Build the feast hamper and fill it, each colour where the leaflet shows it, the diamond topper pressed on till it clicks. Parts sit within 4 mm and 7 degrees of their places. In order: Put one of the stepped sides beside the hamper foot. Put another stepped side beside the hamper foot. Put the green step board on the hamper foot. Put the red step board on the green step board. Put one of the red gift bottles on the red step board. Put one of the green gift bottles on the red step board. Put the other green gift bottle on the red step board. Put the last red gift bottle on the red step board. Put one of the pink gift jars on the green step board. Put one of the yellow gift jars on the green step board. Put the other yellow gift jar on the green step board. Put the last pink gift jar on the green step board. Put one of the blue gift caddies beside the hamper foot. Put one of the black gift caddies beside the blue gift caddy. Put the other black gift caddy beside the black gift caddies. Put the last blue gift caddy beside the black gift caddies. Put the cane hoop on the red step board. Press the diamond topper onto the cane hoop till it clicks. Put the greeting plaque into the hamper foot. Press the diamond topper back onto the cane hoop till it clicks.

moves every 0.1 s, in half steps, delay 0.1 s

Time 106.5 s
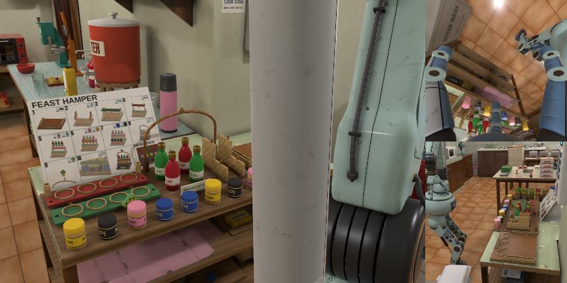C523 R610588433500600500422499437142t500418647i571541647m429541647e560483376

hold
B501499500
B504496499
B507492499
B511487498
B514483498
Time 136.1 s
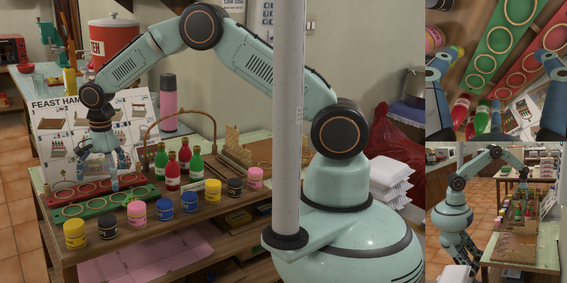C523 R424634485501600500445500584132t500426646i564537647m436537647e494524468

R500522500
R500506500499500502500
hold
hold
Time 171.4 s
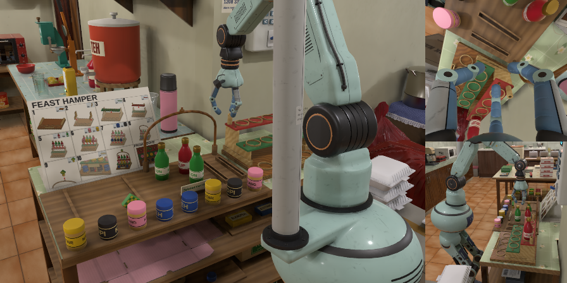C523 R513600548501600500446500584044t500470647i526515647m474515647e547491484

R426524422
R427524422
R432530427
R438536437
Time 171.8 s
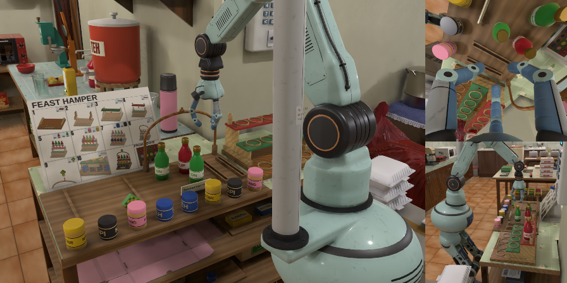C523 R496606531501600501446500584044t500470647i526515647m474515647e542490479

R458536459
R480532478
R493520492
hold
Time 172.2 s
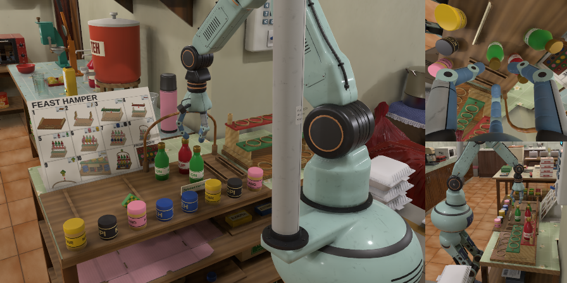C523 R489613523501600500446500584044t500470647i526515647m474515647e536492478

hold
hold
R504512502t500506500i495497500m505497500
R506524501
R506532501t500506500m505497500
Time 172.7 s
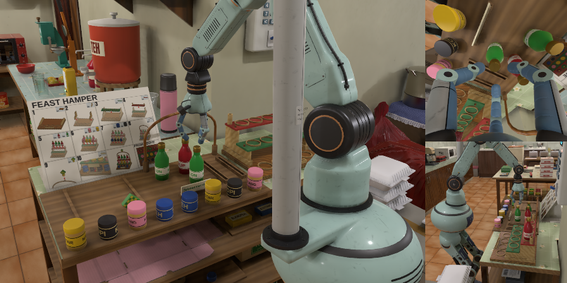C523 R489614523500600500446500584042t500471647i525515647m474515647e535493479

R502534501t500506500i495497500m506497500
R500530500t500506500i495497500m505497500
R500524500t500506500i495497500m505497500
R500514500t500506500i495497500m506497500
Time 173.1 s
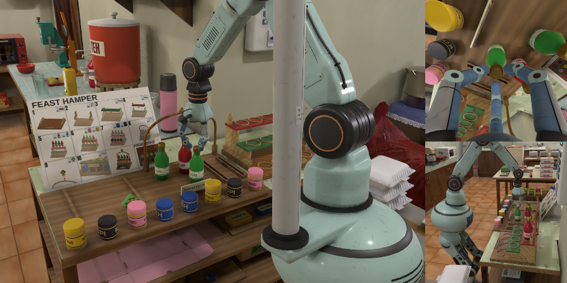C523 R490621523500600500446500584027t500480647i519511647m481511647e533495482

Rt500500499i495497500m506497500
Rt500503498i496497498m504498498
Rt500508496i491495495m509495494
Rt500513495i486493492m514493492
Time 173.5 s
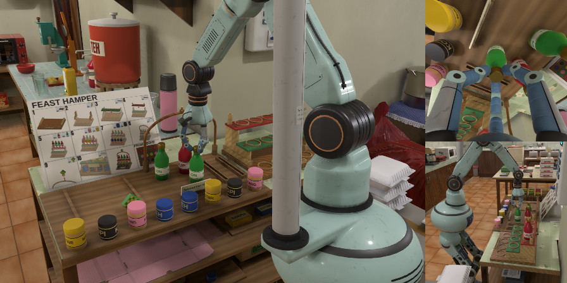C523 R490623523500600500446500584022t500481647i517509648m484509648e532496482

Ri486492492m514492492
R502498501t500510495i487493493m513493493
R504484502t500509496i489493494m511494494
R508468506t500508497i490494495m510494495
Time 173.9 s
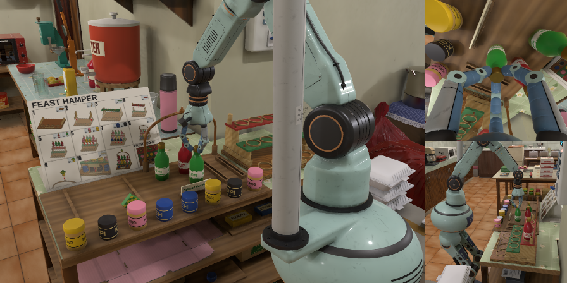C523 R490623523500600500446500584020t500483646i516509647m484509647e532496483

R527456523t500507497i491494495m509495495
R549450541i491495495
R567450554t500507497i492495496m508496496
R575456561t500506497
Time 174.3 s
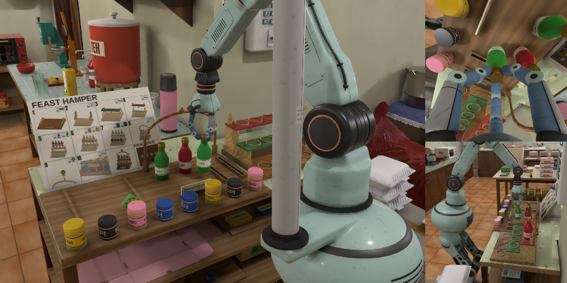C523 R497613529500600500446500584020t500483647i516509647m484509647e538492481

R579462565
R579464565i492496496
R577464564m507496497
R579462565t500506498
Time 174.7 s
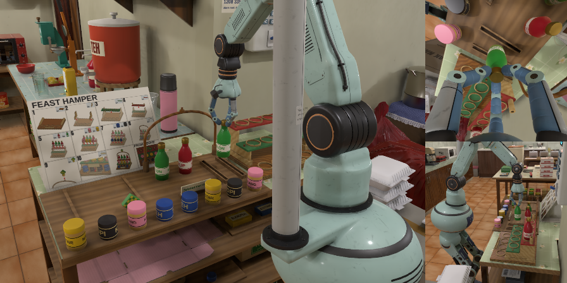C523 R514605543499600500446500584020t500483646i517509647m484509647e546490482

R578464562
R578464562
R578466562
R578466562
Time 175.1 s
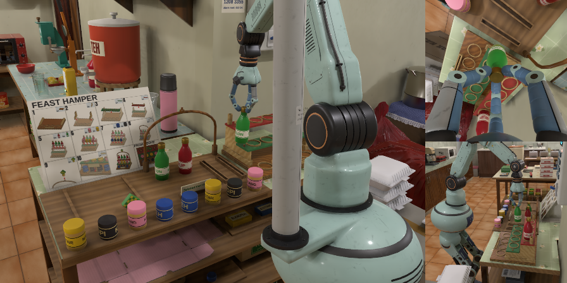C523 R531597557499600500446500584020t500483647i516510647m484509647e553490485

R577464564
R577464564
R575466568
R574468571
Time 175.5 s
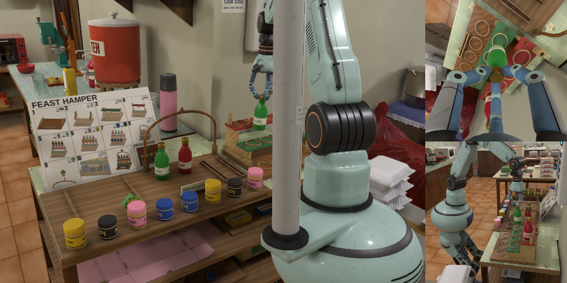C523 R549590571499600500446500584020t500483647i516510647m484509647e558492491

R563474579
R550480586
R526492590501500498500
R503502587
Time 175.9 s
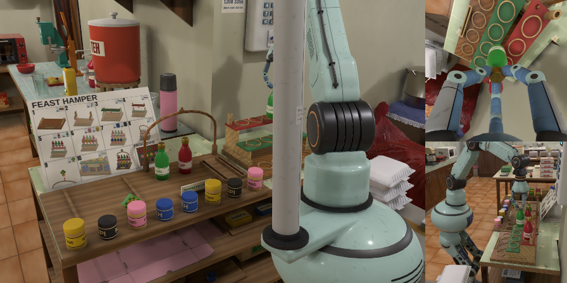C523 R561585589499600499446500584020t500483647i516510647m484509647e563500502

R489508566i493495497
R485508542
R490504520
hold
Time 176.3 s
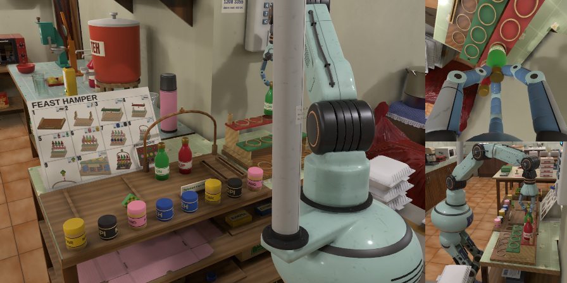C523 R559587601500600499446501584021t500483647i517510647m484509647e563513515

hold
hold
R498508499
R497516496
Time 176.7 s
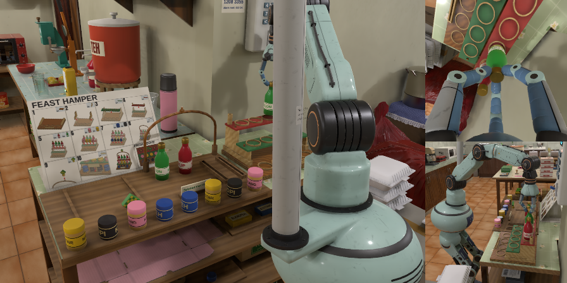C523 R559587601500600500446500584021t500483647i517510647m484509647e563514515

R497518496
R498516499
R500514500
R500510500
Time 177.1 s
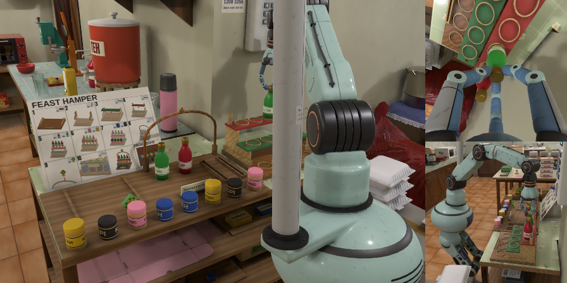C523 R559591601500600500446500584021t500483647i517510647m484509647e563514515

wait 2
Rt500504498i494496497m506497497
Rt500501499i498499499m502499499
Rt500499500i501501500m499501500
R500496500t500497500i503502500m497502500
R500484500t500495500i504502500m496502500
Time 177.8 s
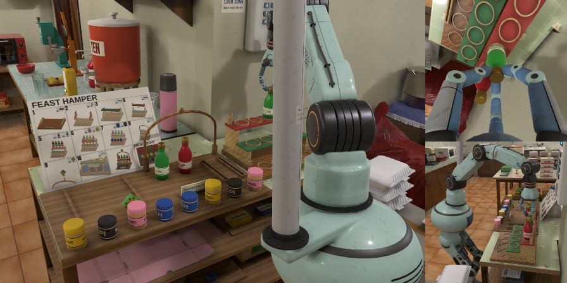C523 R559592601500600500446500584023t500482647i518511647m483510647e563514515

R497472496t500488500i510505500m490506500
R484464487t500490500i507504500m492504500
R468464475m495503500
R443482457
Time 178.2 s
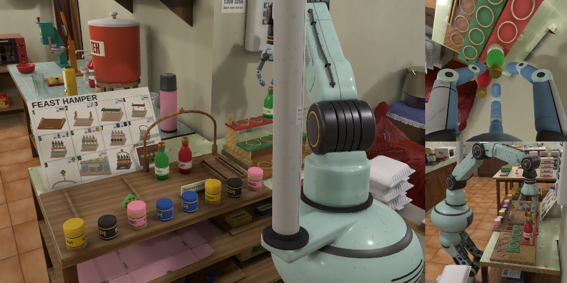C523 R557585599500600500446500584043t500471647i525515647m474515647e562512514

R424504443
R412516435
R412520435
R412522435
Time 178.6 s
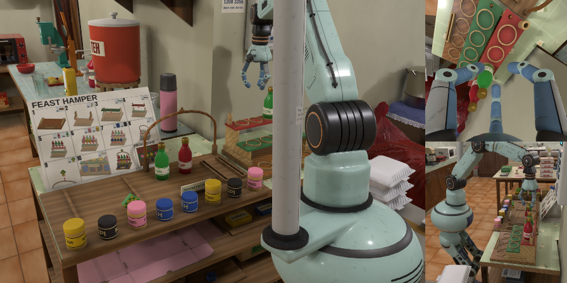C523 R540586587500600500446500584044t500470647i526515647m474515647e556504505

R414524436
R412524435
R410522434
R411522432
